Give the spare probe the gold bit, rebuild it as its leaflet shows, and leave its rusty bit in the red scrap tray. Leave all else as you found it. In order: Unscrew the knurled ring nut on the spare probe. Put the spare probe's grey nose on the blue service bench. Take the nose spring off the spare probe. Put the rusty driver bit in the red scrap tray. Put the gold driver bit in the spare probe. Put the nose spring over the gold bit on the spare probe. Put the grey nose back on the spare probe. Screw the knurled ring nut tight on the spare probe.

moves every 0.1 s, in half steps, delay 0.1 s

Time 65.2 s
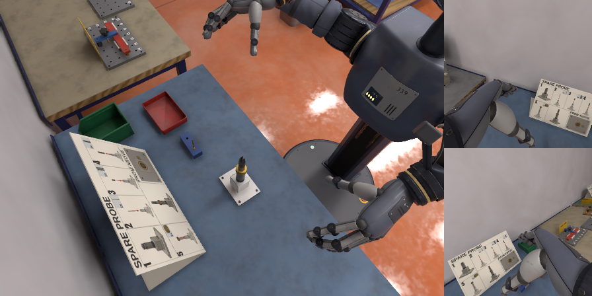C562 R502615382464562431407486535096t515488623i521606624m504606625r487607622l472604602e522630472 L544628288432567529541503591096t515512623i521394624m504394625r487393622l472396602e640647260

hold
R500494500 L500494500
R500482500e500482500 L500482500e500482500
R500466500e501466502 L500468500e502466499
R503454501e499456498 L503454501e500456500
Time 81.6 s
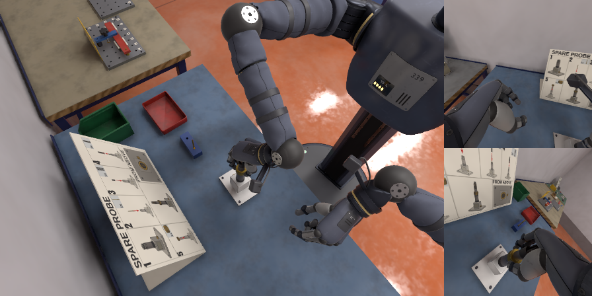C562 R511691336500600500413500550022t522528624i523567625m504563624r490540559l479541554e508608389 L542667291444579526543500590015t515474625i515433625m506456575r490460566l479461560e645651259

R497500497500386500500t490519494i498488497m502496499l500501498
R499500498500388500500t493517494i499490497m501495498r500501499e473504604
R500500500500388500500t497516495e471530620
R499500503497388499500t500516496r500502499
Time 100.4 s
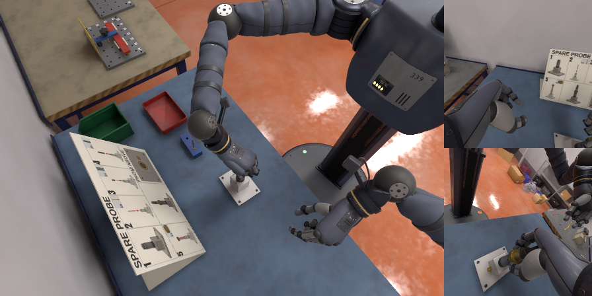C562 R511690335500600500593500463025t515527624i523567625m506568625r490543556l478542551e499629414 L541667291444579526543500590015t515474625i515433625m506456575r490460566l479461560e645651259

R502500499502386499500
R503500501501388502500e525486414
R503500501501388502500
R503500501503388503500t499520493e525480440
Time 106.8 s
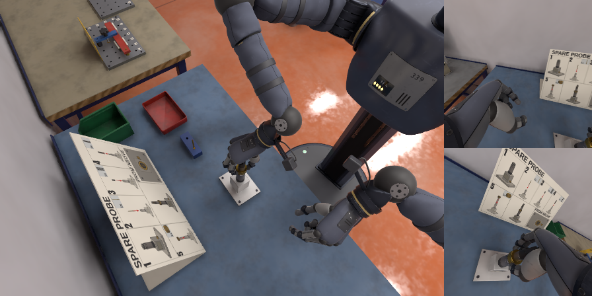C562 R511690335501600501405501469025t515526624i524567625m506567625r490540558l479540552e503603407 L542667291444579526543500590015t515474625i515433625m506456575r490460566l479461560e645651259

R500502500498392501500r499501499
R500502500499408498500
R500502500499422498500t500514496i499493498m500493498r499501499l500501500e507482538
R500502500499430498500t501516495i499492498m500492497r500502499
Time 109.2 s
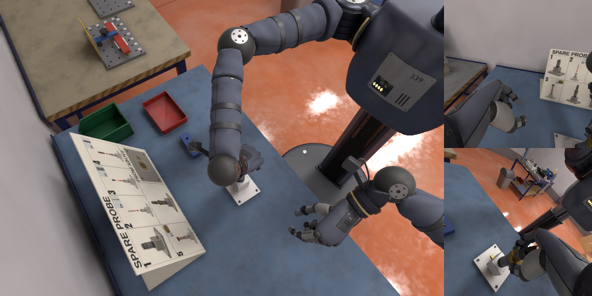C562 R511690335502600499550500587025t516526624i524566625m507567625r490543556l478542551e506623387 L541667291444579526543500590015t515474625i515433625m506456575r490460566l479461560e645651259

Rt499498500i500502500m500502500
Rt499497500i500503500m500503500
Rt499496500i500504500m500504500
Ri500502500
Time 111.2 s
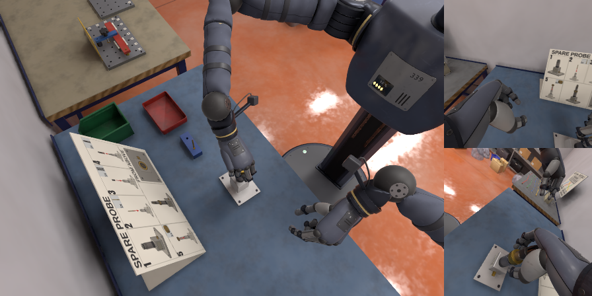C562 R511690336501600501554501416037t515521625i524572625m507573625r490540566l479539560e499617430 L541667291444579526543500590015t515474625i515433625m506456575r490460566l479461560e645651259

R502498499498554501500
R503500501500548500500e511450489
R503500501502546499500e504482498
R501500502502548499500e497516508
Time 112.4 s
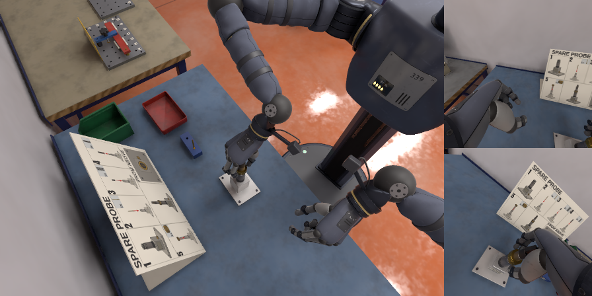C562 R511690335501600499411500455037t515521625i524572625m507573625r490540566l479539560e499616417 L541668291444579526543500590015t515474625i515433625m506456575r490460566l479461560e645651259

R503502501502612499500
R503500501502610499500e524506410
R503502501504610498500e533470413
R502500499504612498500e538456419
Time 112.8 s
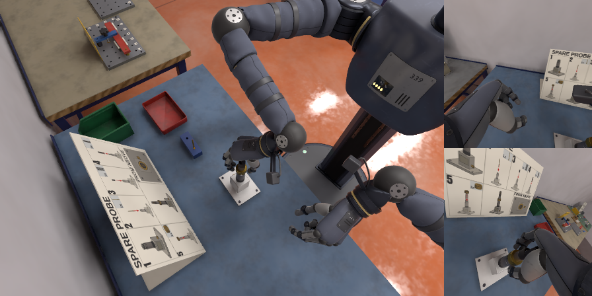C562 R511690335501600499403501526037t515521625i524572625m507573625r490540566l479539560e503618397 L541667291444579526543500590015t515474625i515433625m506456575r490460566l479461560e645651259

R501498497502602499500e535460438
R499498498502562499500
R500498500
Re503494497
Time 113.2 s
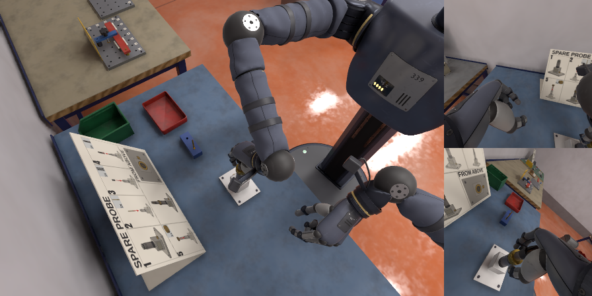C562 R511690335500600500449500586037t515521625i524572625m507573625r490540566l479539560e509611384 L541667290444579526543500590015t515474625i515433625m506456575r490460566l479461560e645651259

hold
hold
R500500500t500504500i500497500m500496500
Rt500509498m500497499r500500499l500500499
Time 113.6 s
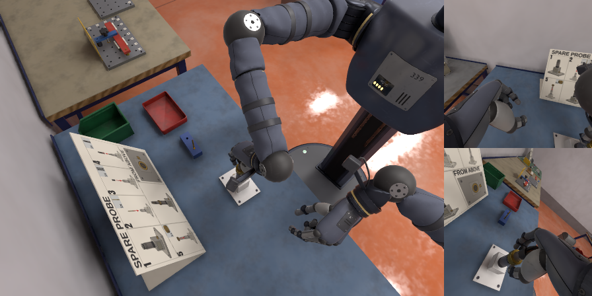C562 R511690335500600500450500587037t515521625i524572625m507573625r490540566l479539560e510610384 L541667291444579526543500590015t515474625i515433625m506456575r490460566l479461560e645651259

Rt500503500m500498500r500501500l500499500
Rt500504500i500496500m500496500r500500501
Rt500498501r500500501
Rt500502500i500499500m500499500
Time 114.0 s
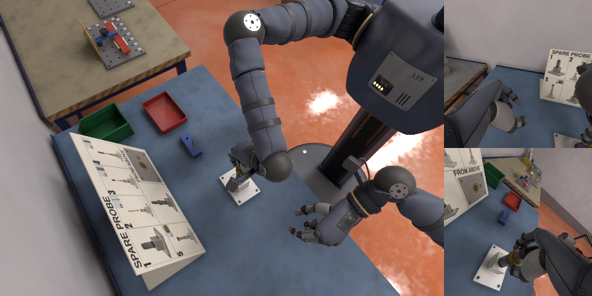C562 R511690335501600500450500587029t515525624i524569625m507569625r490540566l479539560e510610384 L541667291444579526543500590015t515474625i515433625m506456575r490460566l479461560e645651259

Rt501518495i499493498m499494497r500500498l500501498
R500500500500494500500t503532488i498487496m499488495r500500497l501500497
R500500500500456500500t503532487i498486495m499487494r500500497l501500497
R499498503498412501500t503530489i498485496r500500497l501500497
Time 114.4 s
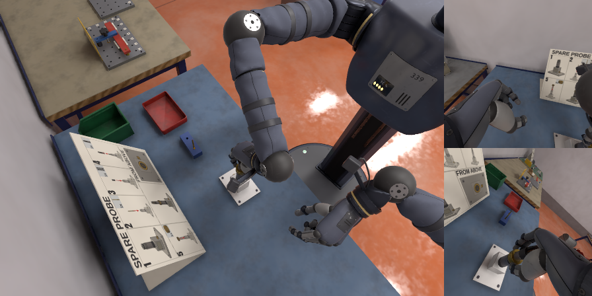C562 R511690335501600500445500584024t515528624i524567625m506567624r490540564l479539558e510610384 L541668291444579526543500590015t515474625i515433625m506456575r490460566l479461560e645651259

R499498503498392501500t502527490m500487496r500500497e488464546
R499498503500390500500t502526491i498486496m500488496r500500497l500500498
R498498501500390500500t502524492i499488497m501490497r500500497l500500498e481474570
R498498501500390500500t501520494i499491498m501492498l500500498
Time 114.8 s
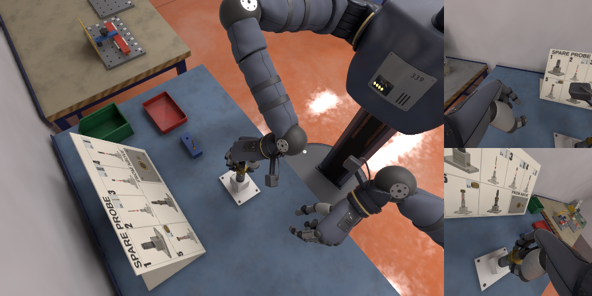C562 R511690335501600500402500520024t516527624i523567625m505566624r491540561l479539555e507604393 L542667291444579526543500590015t515474625i515433625m506456575r490460566l479461560e645651259

R500498500498388501500t500517495i499492498m500494498r500501497l500501498e474504601
R500500500497388499500t500515496i499494498m500495498l500501498e471530620
R500498500499390498500t500512497i499494498m500495498e478536621
R498498501498392501500t500511498i499495499m500496499r499501499l500501499
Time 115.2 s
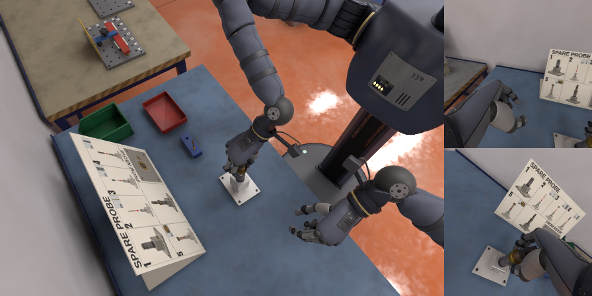C562 R511690336501600501419501442025t515527624i524567625m506567625r491541558l479540552e502605413 L541667291444579526543500590015t515474625i515433625m506456575r490460566l479461560e645651259

R500500500498406501500t500514496i499493498m500494498e502496568
R500498500499422498500t500517495i499492498m500493498r499501499l500501499
R500500500499430498500t500516496r500501499l500501499
R500498500499438498500i498491498
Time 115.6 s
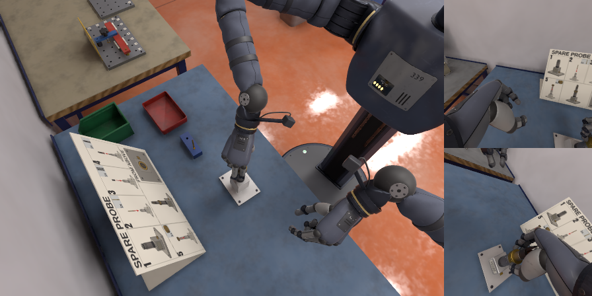C562 R511690336500600501472501404025t515527624i524567625m506567625r490542557l478541551e501605428 L541667291444579526543500590015t515474625i515433625m506456575r490460566l479461560e645651259

R499498498499448498500t501516495r500502499e504488498
R499498498498454501500e495524513
R499498498498454501500t501515496i499492498e488556522
R499498498500450500500e486572519
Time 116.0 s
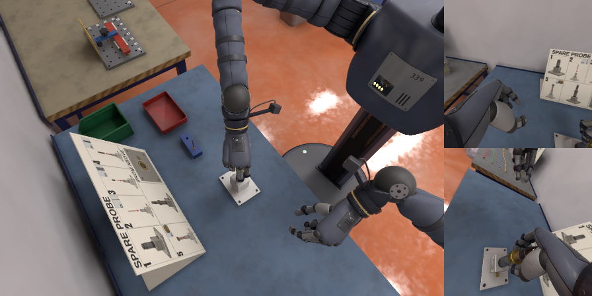C562 R511690335500600500506500400025t515527624i523567625m506567625r490543556l478542551e502604430 L541668291444579526543500590015t515474625i515433625m506456575r490460566l479461560e645651259

R500498500500440500500e487582512
R500498500500428500500e489590494
R500498500500416500500t500515496i499493498m500495498
R500498500500404500500
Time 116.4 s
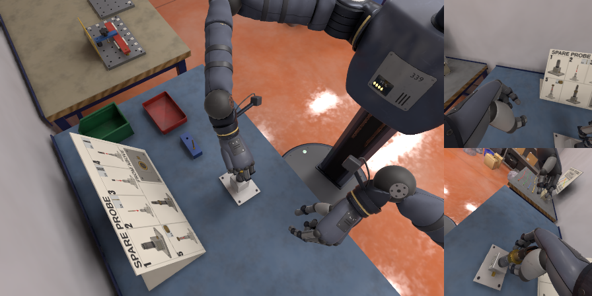C562 R511690335500600501548501412025t516527624i524567625m506567625r490543556l478542551e499621431 L541667291444579526543500590015t515474625i515433625m506456575r490460566l479461560e645651259

R502498499500394500500t500514496
R502498499500388500500m500494498
R502498499500388500500t500515496e510506399
R502496499500388500500i499492498e517492398
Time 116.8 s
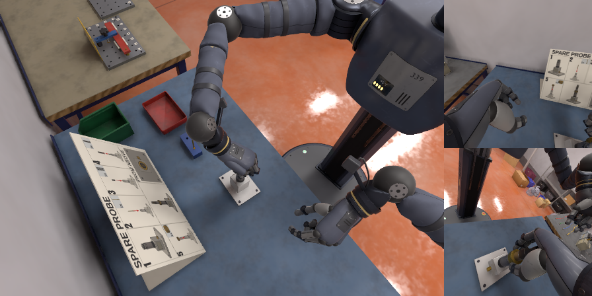C562 R511690335500600500598499480025t515527624i524567625m506567625r490543556l478542551e499629415 L541668291444579526543500591015t515474625i515433625m506456575r490460566l479461560e645651259

R502496499501388502500t500516496m500493498e523484398
R502498499501388502500
R500498500501388502500m500494498e525484425
R501500502502388504500t501515496i499493498e524480438
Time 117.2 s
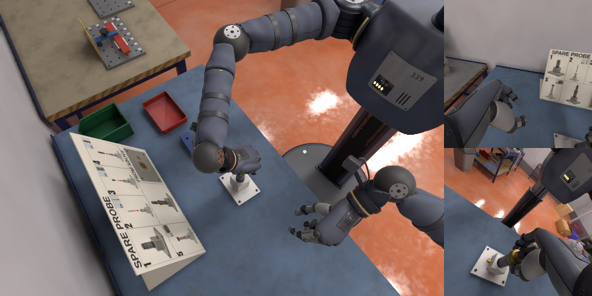C562 R511689335502600499581499558025t515527624i524567625m506567625r490543556l478542551e503628395 L541667291444579526543500590015t515474625i515433625m506456575r490460566l479461560e645651259

R500498500502402504500t501514496i499494498m500495498e523462450
R500498500502444504500
hold
R499500503499496503500t500515496i498492498m500494498
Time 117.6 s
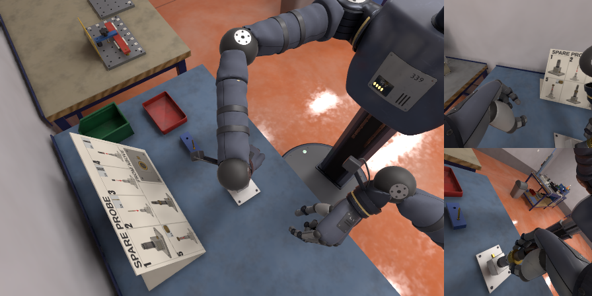C562 R511689335501600500538499592025t515527624i524567625m506567625r490543556l478542551e507623385 L541668291444579526543500590015t515474625i515433625m506456575r490460566l479461560e645651259

Rt501517495i498491498m500493497
Rt501518495
hold
Rt501511497i499494498m500495498
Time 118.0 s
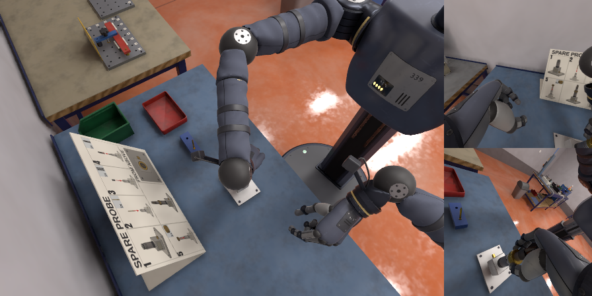C562 R511689335500600500537500593025t514527624i524567625m506567625r490543556l478542551e507622385 L541667291444579526543500590015t515474625i515433625m506456575r490460566l479461560e645651259

Rt500503500i500499500m500499500
Rt500499500i500501500m500501500
Rt500498500i500502500m500502500
Rt500497500i500504500m500504500
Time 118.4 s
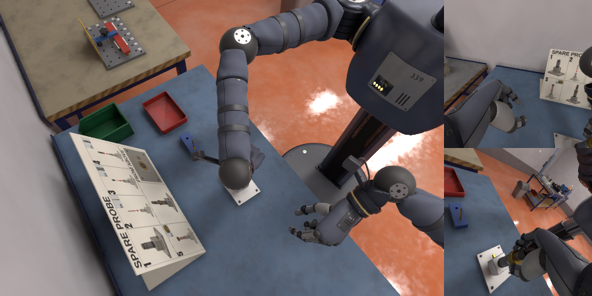C562 R511689335500600500537500593028t514525625i524568625m506568625r490543556l478542551e507622385 L541667291444579526543500590015t515474625i515433625m506456575r490460566l479461560e645651259

Rt500496500i500504500m500504500
hold
Rr500499502l500499501
Rm500501500r500498506l501498505
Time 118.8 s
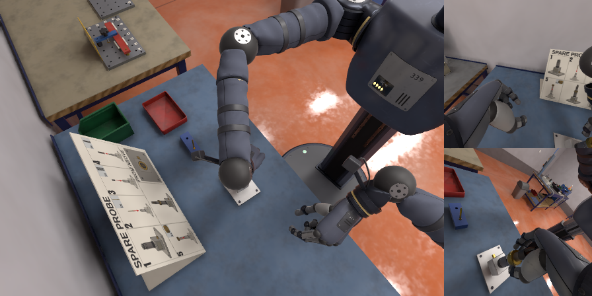C562 R511689335500600500537500593036t514521624i524572625m506572625r490543556l478542551e507622385 L541667291444579526543500590015t515474625i515433625m506456575r490460566l479461560e645651259

Rt501499500i500501500r500498504l500498504
R500498500500514500500r500498507l501499506
R500498500500554500500e492508516
R500498500500590500500r500499505l501500504
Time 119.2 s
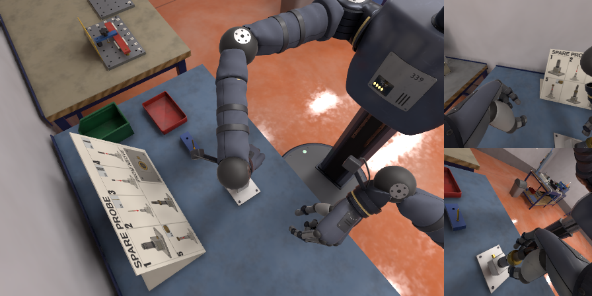C562 R511689335500600500541500591037t515521624i524573625m506573625r490541561l478539555e507622386 L541667291444579526543500590015t515474625i515433625m506456575r490460566l479461560e645651259

R499496503500606500500r500500502l500500502e477508555
R499496503499608498500
R501496502499610498500e475498582 Le500502500
R501496502499610498500
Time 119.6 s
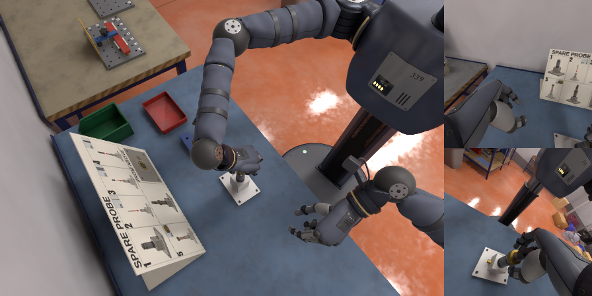C562 R511688335500600500595500532038t515520624i524573625m506573625r490540566l478539559e503624396 L541667291444579526543500590015t515474625i515433625m506456575r490460566l479461560e645651259

R500494500500608500500e483490600
R500494500498608501500
R501494502498610501500e495478599
R501494502497606499500
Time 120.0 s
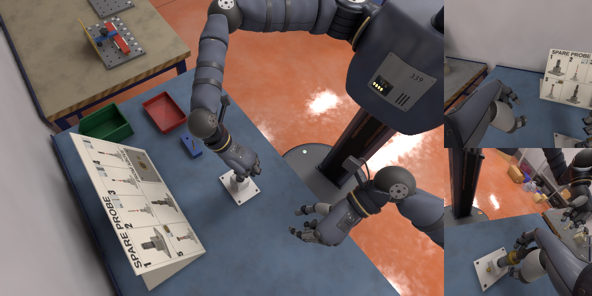C562 R511688335499600501593501463038t515520624i524573625m506573625r490540566l478539559e499623416 L541668291444579526543500590015t515474625i515433625m506456575r490460566l479461560e645652259

R503496501497594499500
R502496499498586501500e509456548
R501496497498574501500e512436523
R502496499498560501500
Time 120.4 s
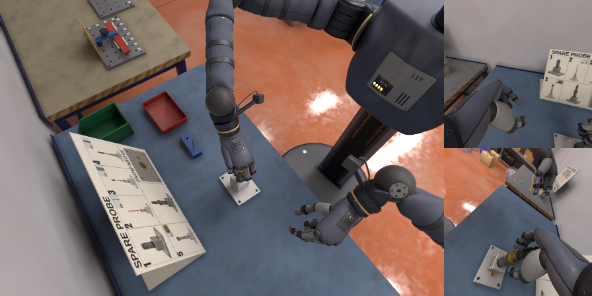C562 R511687335500600501538501408038t515520624i524573625m506573625r490540566l478539559e500616431 L541667291444579526543500590015t515474625i515433625m506456575r490460566l479461560e645652259

R503498501500550500500e514438492
R501498502499548498500e513446490
R500496500499548498500e508472493
R500488500500542500500e500498506
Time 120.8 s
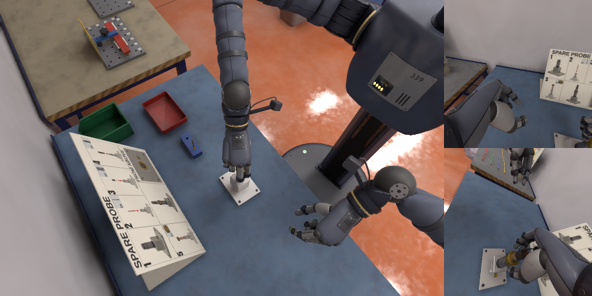C562 R511686335500600500506500400038t515520624i524573625m506573625r490540566l478539559e503602430 L541667291444579526543500590015t515474625i515433625m506456575r490460566l479461560e645652259

R500478500500536500500e498512512
R500474500500534500500e497518514
R499474498500532500500e496518510
R499484498500520500500
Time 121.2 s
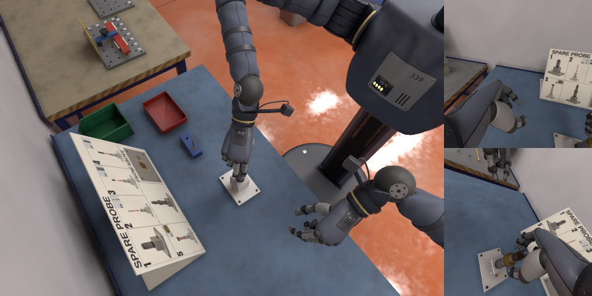C562 R511682335500600500474500403038t515520624i524573625m506573625r490540566l478539559e502604433 L541668291444579526543500590015t515474625i515433625m506456575r490460566l479461560e645652259

hold
R500500500
hold
Rt500505500i500496500m500496500
R501500502i500495500
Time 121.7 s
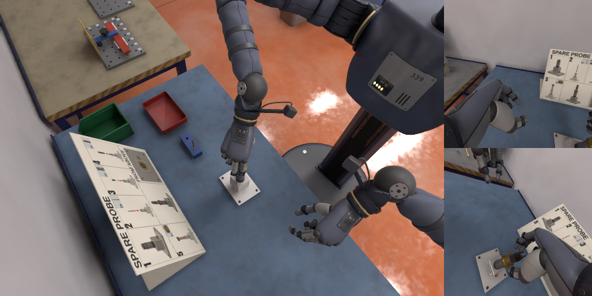C562 R511680335500600500469500405038t515520624i524573625m506573625r490540566l478539559e502605433 L541667291444579526543500590015t515474625i515433625m506456575r490460566l479461560e645651259

Rt500509500i500492500m500492500
R501502502t500512500i500488500m500489500
Rt500511500i500489500m500489500
Rt500504499i500498500m500498500
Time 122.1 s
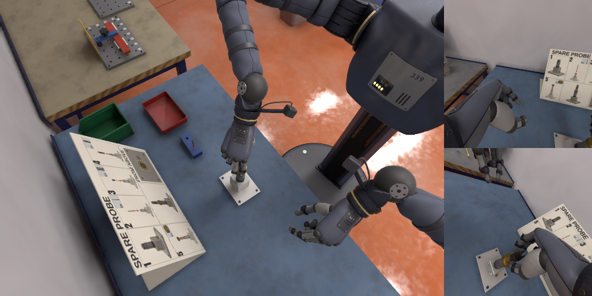C562 R511681335500600500469500405016t515531625i524562626m506562625r490540566l478539559e502605433 L541667291444579526543500590015t515474625i515433625m506456575r490460566l479461560e645651259

Rt501509496i499498498m500499498r500501498l501500498
Rt502516494i498495497m500496497r500500497
Ri498492497m500494497r500500497l501500497
Rt501514495i498490497m500492497r500500497
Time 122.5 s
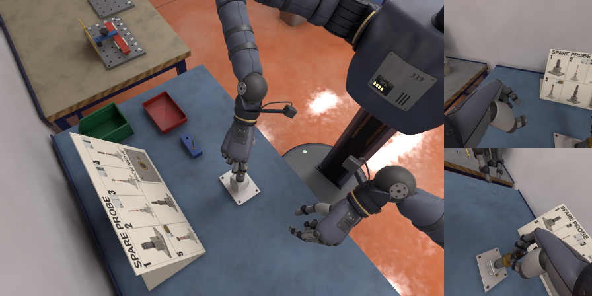C562 R511681335500600500469500405012t516535623i524562625m506562624r490540564l479539557e502605433 L541667291444579526543500590015t515474625i515433625m506456575r490460566l479461560e645651259

R502496499500498500500r500500497l500500498
R500490500500492500500i499490497r500500497l500500498
R500484500500484500500r500500497l500500498
R500480500500482500500
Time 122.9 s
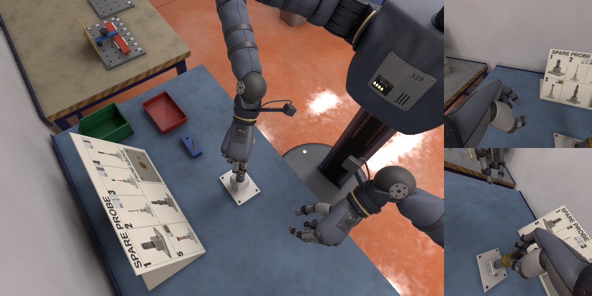C562 R511680335500600500473500404011t516534623i524561625m506561624r490540560l479540555e502605434 L541667291444579526543500590015t515474625i515433625m506456575r490460566l479461560e645651259

R500476500500484500500r500501497l500501498e502502510
R500462500500490500500e502506514
R500448500
R500440500r499501499l500501499
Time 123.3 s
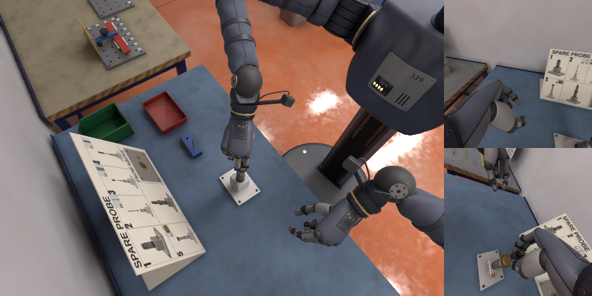C562 R511673335500600500482500402011t515534623i524561625m506560624r490541557l479540552e503605436 L541668291444579526543500590015t515474625i515433625m506456575r490460566l479461560e645652259

R502442499
R502442499
R500446500r500501499l500501499
R500466500
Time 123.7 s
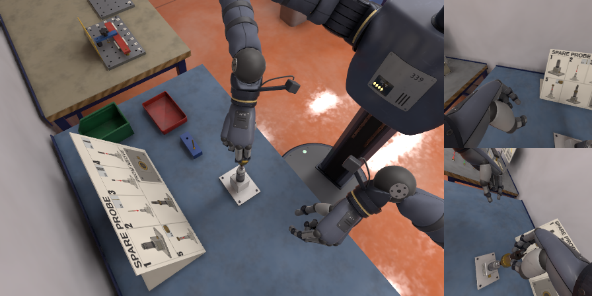C562 R511662335500600500482500402011t515534623i524561625m506560624r490542557l478541552e504601438 L541667291444579526543500590015t515474625i515433625m506456575r490460566l479461560e645652259

hold
hold
hold
hold
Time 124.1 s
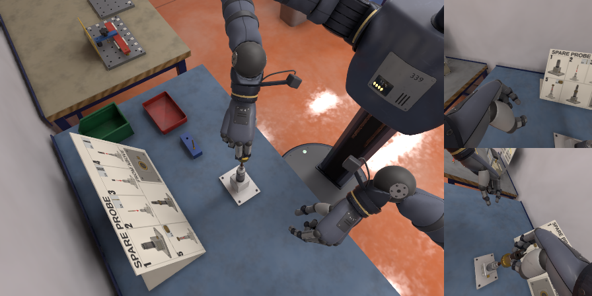C562 R511658335500600500482500402011t515534623i524561625m506560624r490542556l478542551e505600438 L541667291444579526543500590015t515474625i515433625m506456575r490460566l479461560e645652259

R476498536498500501500e507512543
R453496571496500500500e514530581
R444498590493500499500e521544598
R445508587495500498500e524546590
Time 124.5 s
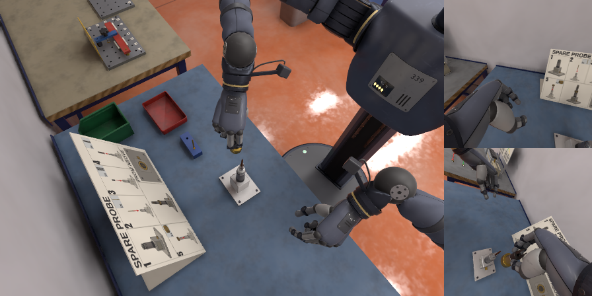C562 R506658342500600499482499402011t515534623i524561625m506560624r490542556l478542551e506603447 L541668290444579526543500590015t515474625i515433625m506456575r490460566l479461560e645652259

R455536570497500499500
R467562550497500499500
R482584529
R492594512
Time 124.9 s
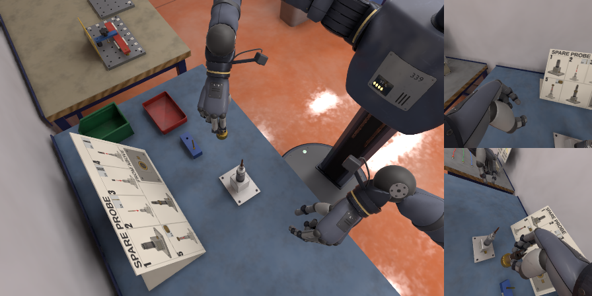C562 R496667358502600495482495402011t515534623i524561625m506560624r490542556l478542551e510613463 L541667291444579526543500590015t515474625i515433625m506456575r490460566l479461560e645652259

R499598503
R500598500
R500598500
R500598500
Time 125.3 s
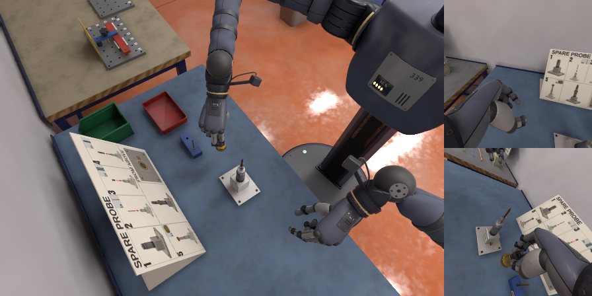C562 R495689359502600495482496402011t515534623i524561625m506560624r490542556l478542551e509619462 L541667291444579526543500590015t515474625i515433625m506456575r490460566l479461560e645651259

R503596501
R500588500e487536479
R502560499
R500532500
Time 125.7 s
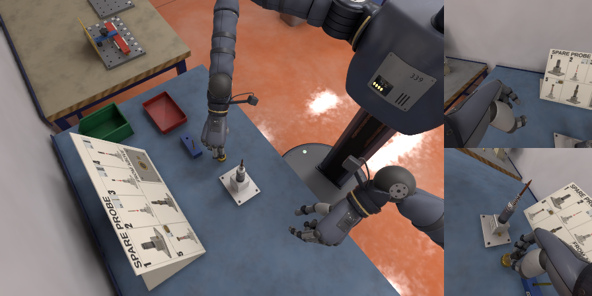C562 R495707359502600495482496402011t515534623i524561625m506560624r490542556l478542551e506625457 L541667291444579526543500590015t515474625i515433625m506456575r490460566l479461560e645652259

R500518500
R501518502
R501514502
R500508500
